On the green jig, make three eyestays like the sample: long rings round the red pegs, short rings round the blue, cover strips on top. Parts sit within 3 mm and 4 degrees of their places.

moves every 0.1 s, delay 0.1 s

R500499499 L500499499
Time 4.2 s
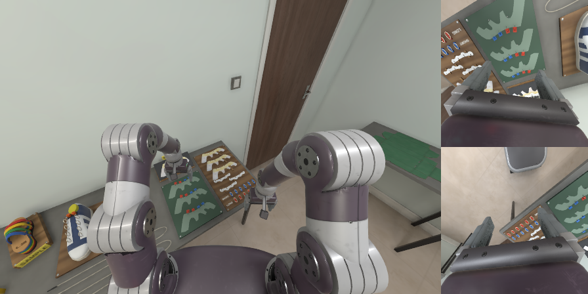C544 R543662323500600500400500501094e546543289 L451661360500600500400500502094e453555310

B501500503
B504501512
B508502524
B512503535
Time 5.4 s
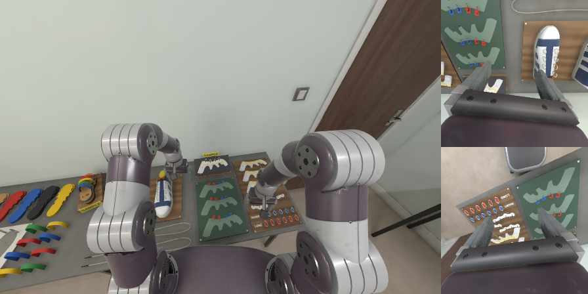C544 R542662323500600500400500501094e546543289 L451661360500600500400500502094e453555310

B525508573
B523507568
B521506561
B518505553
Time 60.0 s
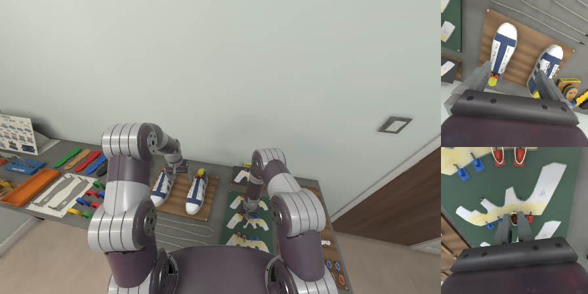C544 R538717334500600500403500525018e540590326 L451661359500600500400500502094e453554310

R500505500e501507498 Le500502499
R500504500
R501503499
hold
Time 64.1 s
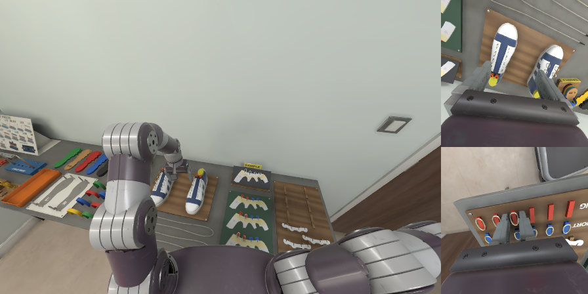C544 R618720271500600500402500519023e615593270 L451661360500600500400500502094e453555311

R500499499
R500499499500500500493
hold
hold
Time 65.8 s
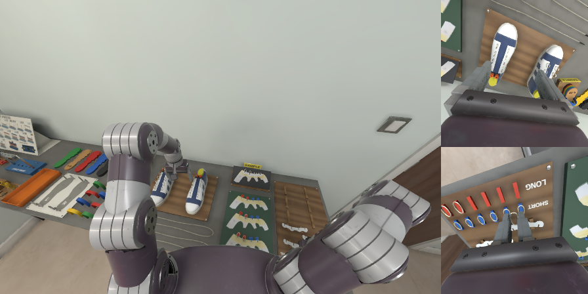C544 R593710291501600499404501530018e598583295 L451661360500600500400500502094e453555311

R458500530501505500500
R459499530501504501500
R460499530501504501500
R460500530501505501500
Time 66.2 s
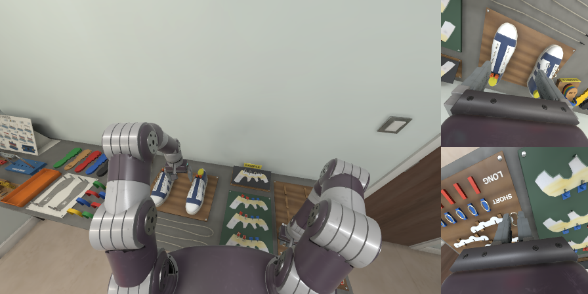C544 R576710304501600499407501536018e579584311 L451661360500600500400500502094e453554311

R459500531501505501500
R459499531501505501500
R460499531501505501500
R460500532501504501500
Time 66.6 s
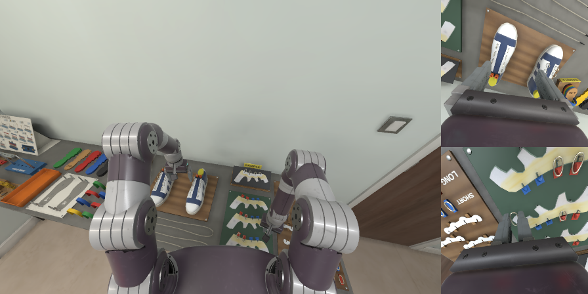C544 R558710318501600499410501543018e557583319 L451661359500600500400500502094e453554311

R460501531501504501500
R460503531501505501500e464505512 Le500502501
R461506531500505501500e467508512
R465508528500504501500e472511507
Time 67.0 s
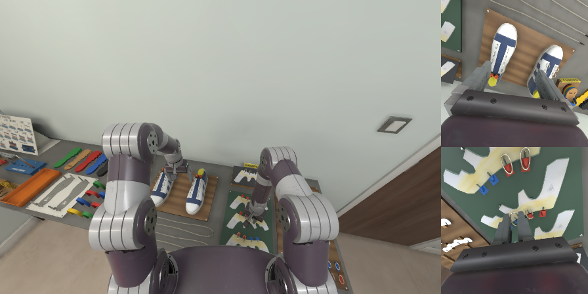C544 R540712331500600499413501549018e541585324 L451661359500600500400500502094e453554311

R471508524501503500500e478512504
R480507518501502500500e485510502
R488507511e491511499 Le500500500
R495508504501501500500
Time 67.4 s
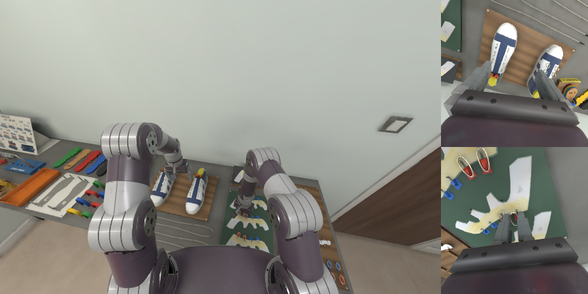C544 R531715338500600500415501552018e534589325 L451660359500600500400500502094e453554310

R499508500
R500507499
R500506499
R501504499
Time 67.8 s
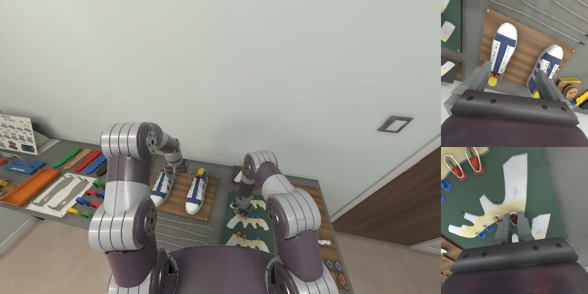C544 R530718339500600500415500553018e533592325 L451660359500600500400500502094e453554310

R501502499
hold
R500500499
hold
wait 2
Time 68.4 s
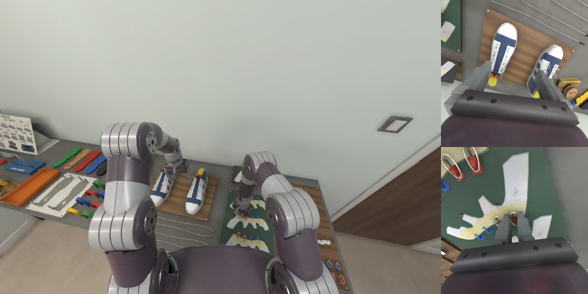C544 R531719339500600500415500553018e534593326 L451660359500600500400500502094e453554310

hold
R501499499
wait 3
R501499499500500500505
hold
hold
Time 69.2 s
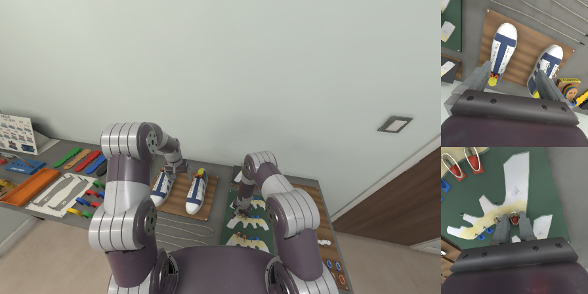C544 R531719339500600500415500553023e534593326 L451660359500600500400500502094e453554310

hold
R500496499
R500490499
R503485497
R508484493500499500500
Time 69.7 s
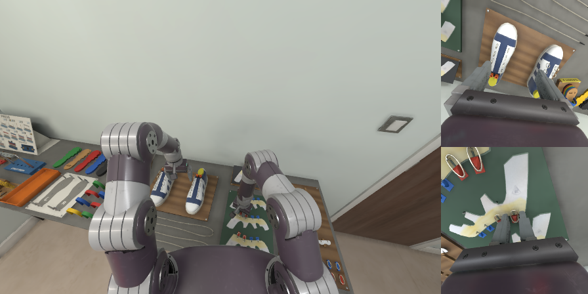C544 R531715338500600500415500553023e534589325 L451660359500600500400500502094e453554310

R516485487500498500500
R526488480500497500500
R535492474500496500500e529492485 Le500500501
R541497470500496500500e535497474 Le500499501
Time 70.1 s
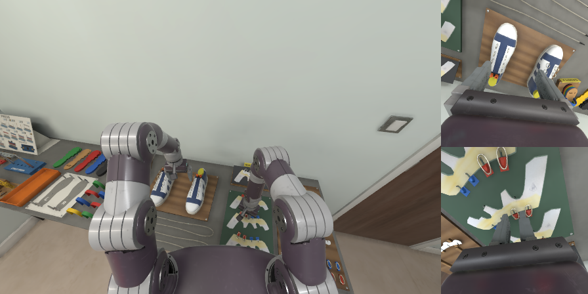C544 R542710330500600500413500549023e543583321 L451660359501600500400501502094e453554310

R544499468500496500500e538500468 Le500499501
R544500467499495500500
R544500467499495499500
R545500468500495499500
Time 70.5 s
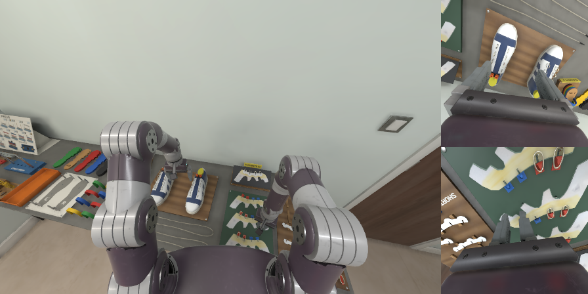C544 R561710316499600500409499542023e560583309 L451660359500600500400500502094e453553311

R544499468500496499500
R544499468499496499500
R545499468499495499500
R545500468499495499500
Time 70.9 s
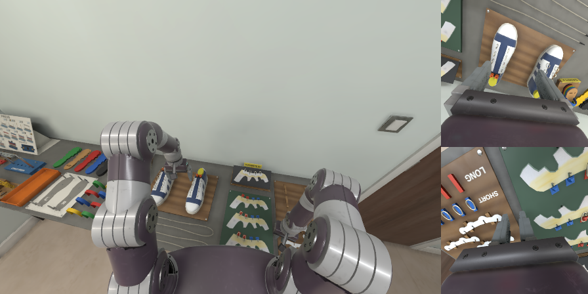C544 R580710303499600501407498536023e577583296 L451660360500600500400500502094e453553311

R545500469499495498500
R546499468500495498500
R546499468500496499500
R546500468499496499500
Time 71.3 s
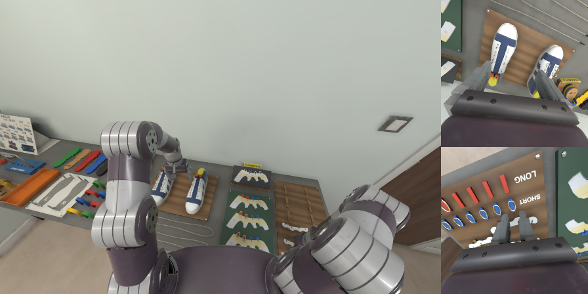C544 R600710289499600501404498529023e594584284 L451660360500600500400500502094e453553311

R546501468499495499500
R547503468499495498500
R544506470499496498500
R538507474499496499500
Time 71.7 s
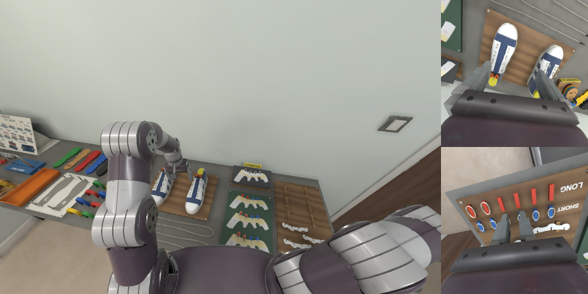C544 R618712275499600501403499523023e610586273 L451660360500600500400500502094e452554311

R529508480
R520508487499498499500
R512508493
R504507497
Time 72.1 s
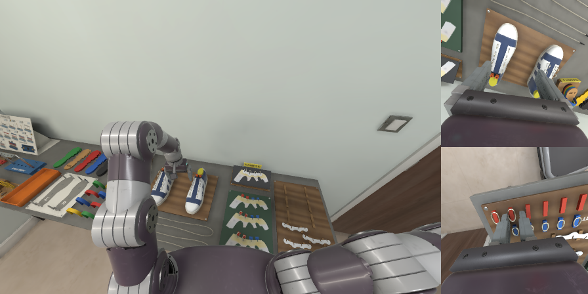C544 R627717269499600500402499519023e618590268 L451660360500600500400500502094e452553311

R501506499
R500504499
R500503499
hold
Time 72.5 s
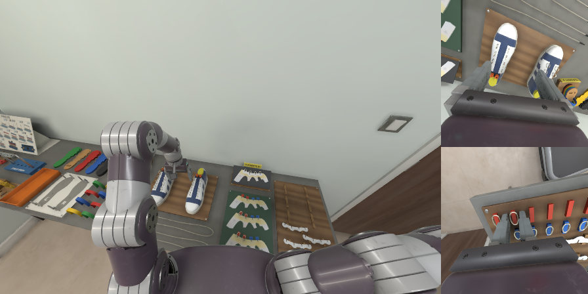C544 R628719269500600500402500519023e619592268 L451660360500600500400500502094e453553311

hold
hold
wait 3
R498499500
hold
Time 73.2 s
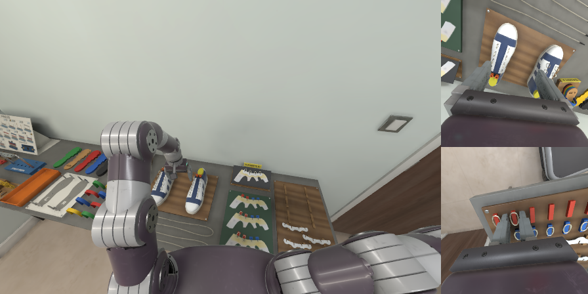C544 R628719269500600500402500519023e618592268 L451660360500600500400500502094e452553311

hold
R499499499
hold
R499499499501500500493
hold
R499499499500500500500
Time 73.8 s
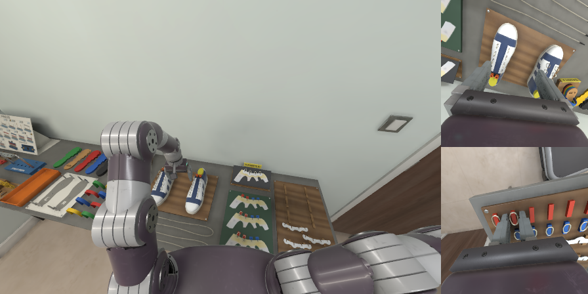C544 R627719269500600500402500519017e618592267 L451660360500600500400500502094e452553311

hold
R499495500
R499489500
R497484501
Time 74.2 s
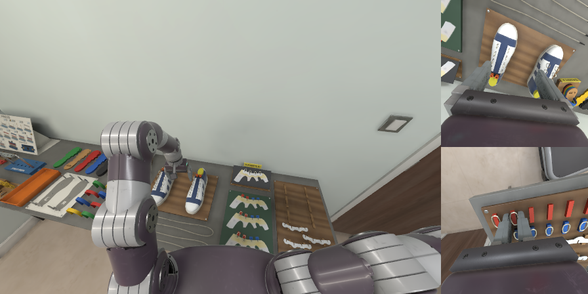C544 R627718269500600500402500519018e618590268 L451660360500600500400500502094e452553311

R493482505
R486483513
R477487522
R471491530500501500500
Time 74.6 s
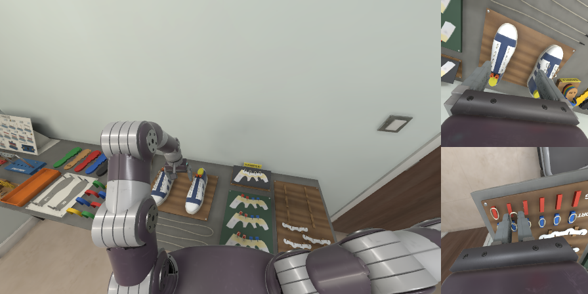C544 R623711274500600500402500519018e612583273 L451660360500600500400500502094e452553311

R466496535
R464499537
R464500537
R464500537501501501500
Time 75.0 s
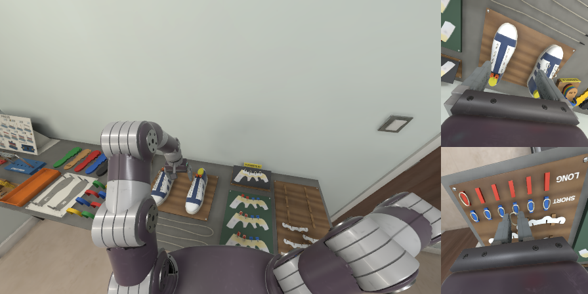C544 R610709289501600499402501520018e599583286 L451660360500600500400500502094e453553311

R464500538
R464499538501501500500
R464500537
R464500538
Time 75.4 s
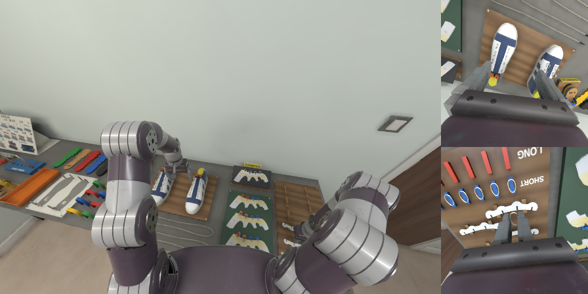C544 R594709306501600499402501522018e585583300 L451660360500600500400500502094e453553311

R464500538501501501500
R465500538
R465500538
R466500536
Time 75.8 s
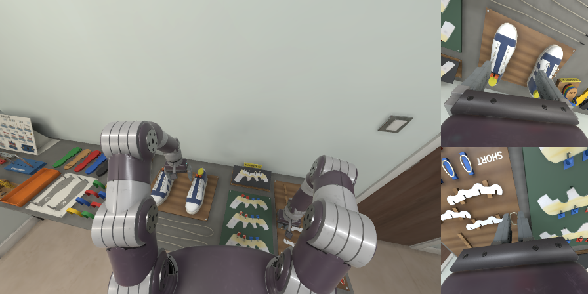C544 R579709323501600500403501522018e573582316 L451660360500600500400500502094e453553311

R468500534
R471500531501501501500
R476500525e481501528 Le500502501
R481501520
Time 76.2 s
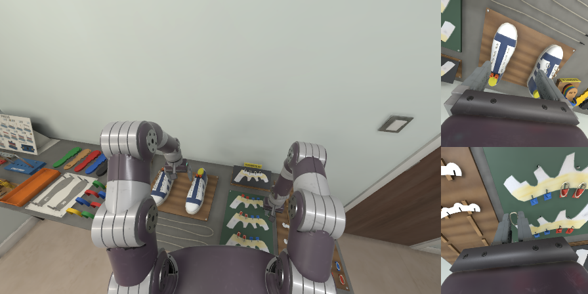C544 R566709338501600500403501523018e563582329 L451660359500600500400500502094e453554310

R483502517500500500500
R481502518
R475503526
R469505533501501501500
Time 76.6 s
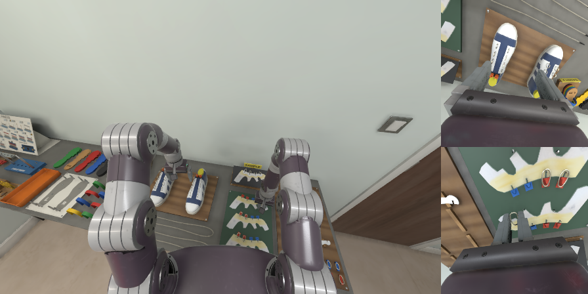C544 R558711347501600499403501524018e554585333 L451661359500600500400500502094e453554310

R470507533
R475508528
R483509519
R490508511
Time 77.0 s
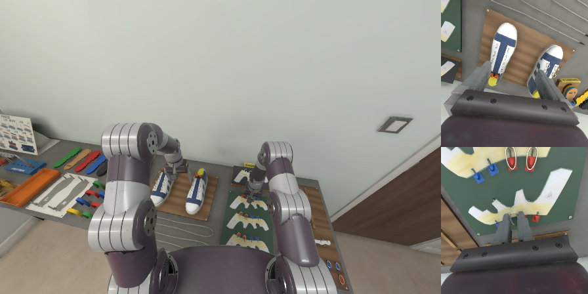C544 R546714360501600500403501524018e546592335 L451661359500600500400500502094e453554310

R496507504
R499507501
R500506500
R500506499
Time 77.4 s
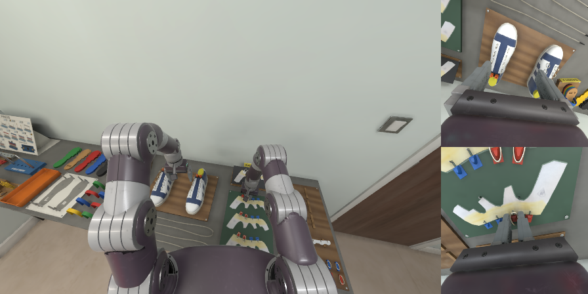C544 R544718362501600500403500524018e545595336 L451661359500600500400500502094e453554310

R501504499
R501502499
hold
hold
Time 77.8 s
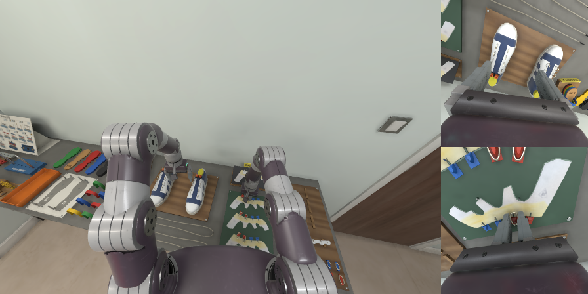C544 R544720362500600500403500524018e545597336 L451661359500600500400500502094e453554310

hold
hold
hold
R501500499
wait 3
R500499499500500500505
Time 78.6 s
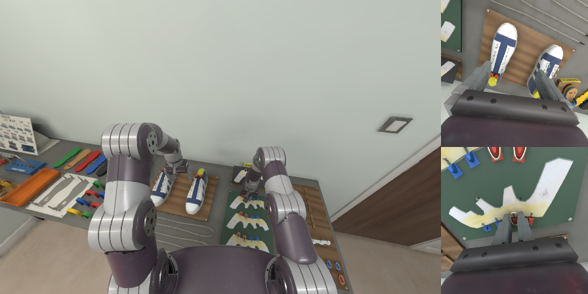C544 R544720362500600500403500524018e545597336 L451661359500600500400500502094e453554310

hold
hold
hold
R500495499
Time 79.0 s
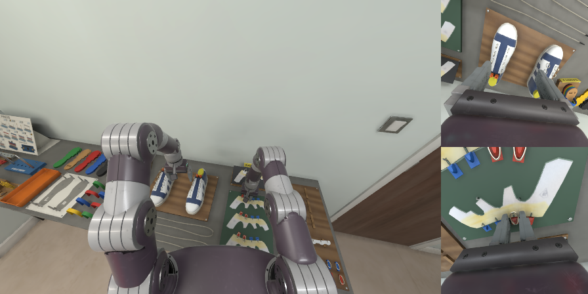C544 R544720362500600500403500524023e545597336 L451661359500600500400500502094e453554310

R500489499
R503485496
R507484492
R513485486
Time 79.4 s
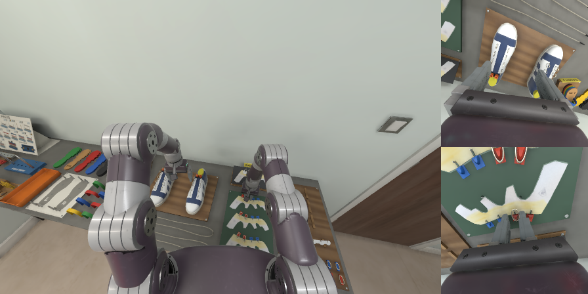C544 R546714361500600500403500524023e547591335 L451661359500600500400500502094e453554310

R521488477
R528492470
R532495466
R533498465499499500500
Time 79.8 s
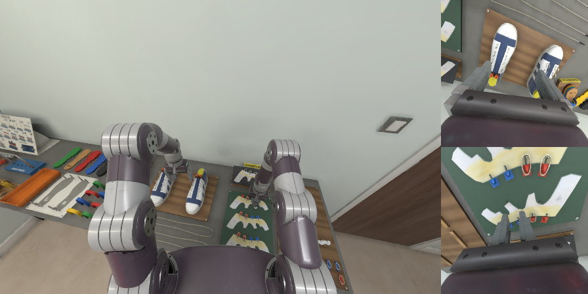C544 R557711349500600501403500524023e556585333 L451661359500600500400500502094e453554310

R530499468
R527499471
R529500469500500500500
R533499466
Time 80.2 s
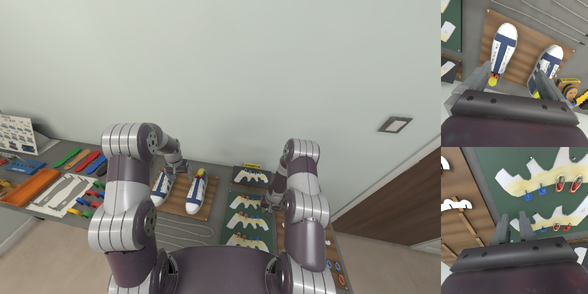C544 R572711334500600500403499523023e569584329 L451661359500600500400500502094e453554310

R535499464500499499500
R535500463
R535500463
R535499463
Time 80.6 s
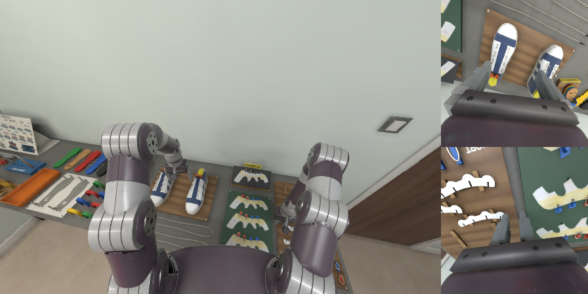C544 R585711320500600501403500522023e587583321 L451661359500600500400500502094e453554310

R535500463499499499500
R535500463
R535500463
R535500463
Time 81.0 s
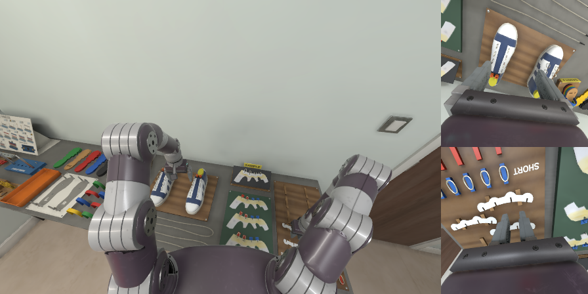C544 R601711304500600500402500522023e604584307 L451661359500600500400500502094e453554310

R535500463500499500500
R535499463
R535500463
R536501463
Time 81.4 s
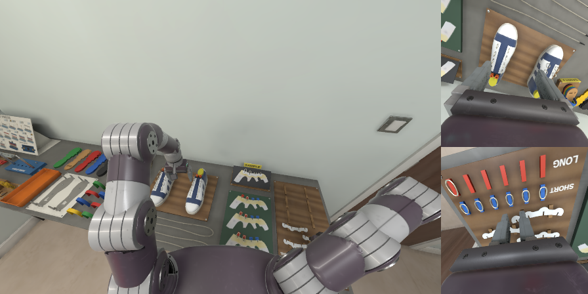C544 R616711288499600501402499521023e617584287 L451661360500600500400500502094e452554311

R536502464499499499500
R536504465
R532507468
R527508472
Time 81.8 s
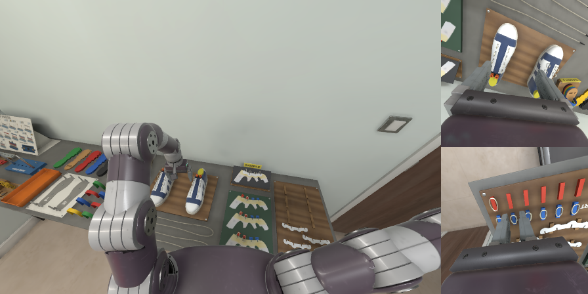C544 R631713273499600500402499520023e623586271 L451661360500600500400500502094e452555311

R520508480
R513508488
R507508494
R503507498
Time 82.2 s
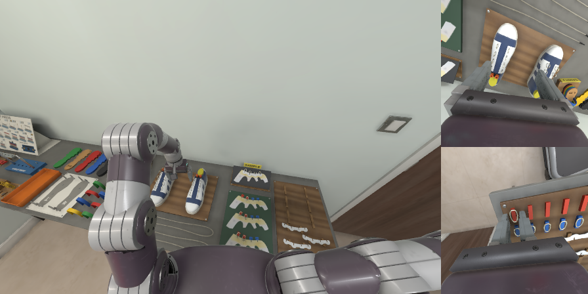C544 R637717267500600500402500520023e625591266 L451661360500600500400500502094e452555311

R500506499
R499504499
R499502499
hold
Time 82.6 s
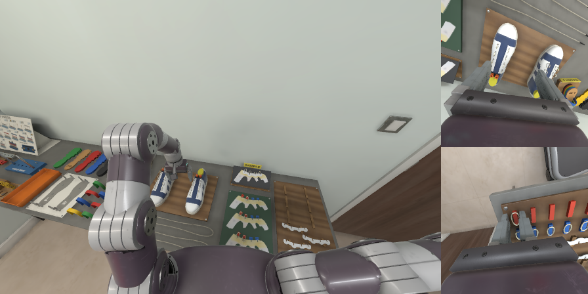C544 R637720267500600500402500520023e626593265 L451661360500600500400500502094e452555311

hold
R499499500
hold
R499499500
R498499500
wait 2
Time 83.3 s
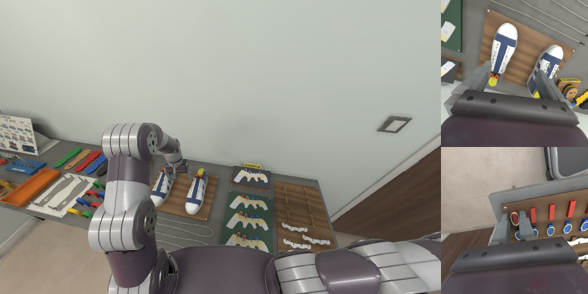C544 R637720267500600500402500520023e626593266 L451661360500600500400500502094e452555311

R499499500500499500493
hold
hold
R499494499
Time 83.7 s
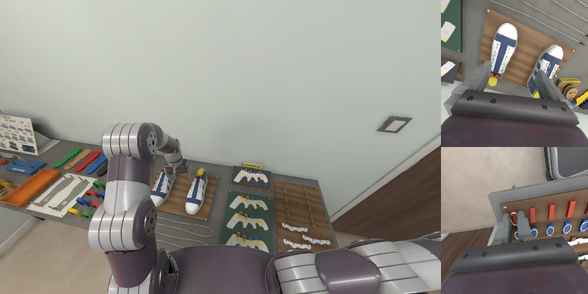C544 R637720267500600500402500519018e626593266 L451661360500600500400500502094e452555311

R499488499
R496483503500501500500
R491481508
R482483516500502500500
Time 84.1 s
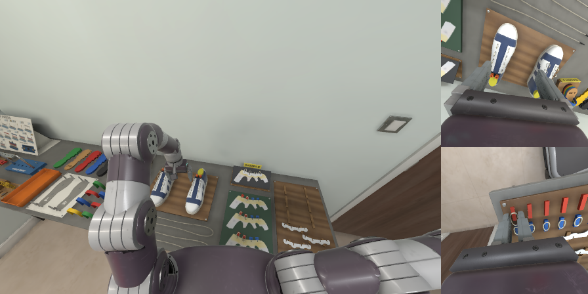C544 R635714269500600500402500520018e623587267 L451661360500600500400500502094e452555311

R474488523500503500500
R467493531500503500500e485492531 Le501500500
R463496535500503500500e483496538
R461497536500504500500e482498541
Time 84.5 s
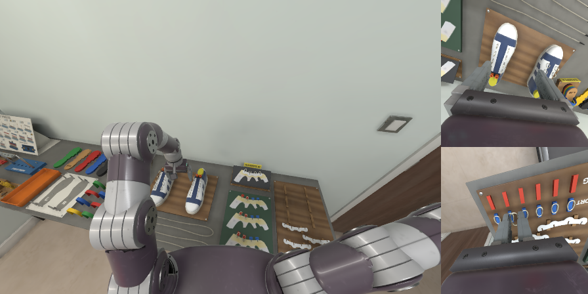C544 R622709282500600500403500524018e618582280 L451660360500600500400500502094e452554311

R460499537501504500500e480499544
R461500537501504500500e477501545
R461499537501504501500e472501545
R461499536501504501500e468500543
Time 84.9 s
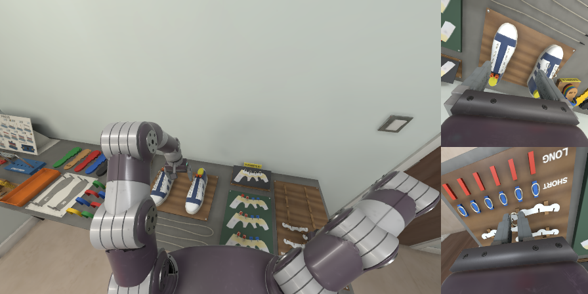C544 R605709298501600499405501530018e607582300 L451660360500600500400500502094e453554311

R460500536501504500500e464501542
R461499537501504500500e460500539
R462499537501503501500e457500535
R462499538501503501500e456500530
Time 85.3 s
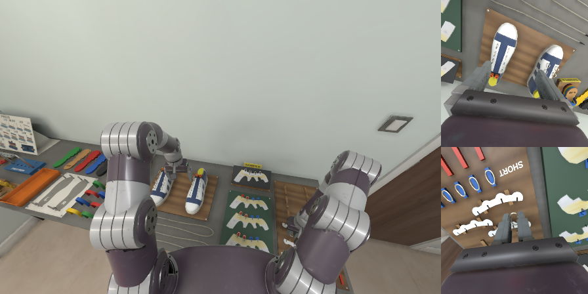C544 R588709314501600499407501535018e590582317 L451660359500600500400500502094e453554310

R461500537501504501500e455500526
R461500538501504501500
R462500538501504500500
R462499538501504500500
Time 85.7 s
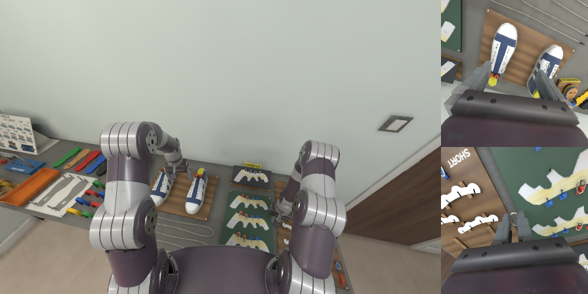C544 R571709331501600500409501541018e570582327 L451660359500600500400500502094e453553310

R462499538501504501500
R462499539500504501500
R462499541500504500500
R461502541501504500500
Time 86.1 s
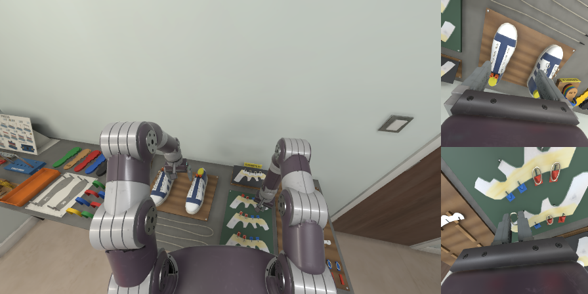C544 R555709347501600499412501547018e554583331 L451660359500600500400500502094e453553310

R461505539501503500500
R465507534501503501500
R471508529501503501500
R479509521
